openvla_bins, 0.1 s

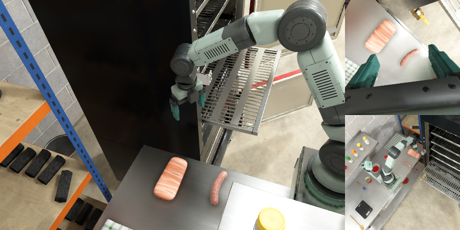R 58 -21 1003, 10 64 76, 86 -44 27, 94. Camera 1943, -11 -68 -72

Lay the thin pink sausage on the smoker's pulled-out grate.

128 128 128 128 128 128 168
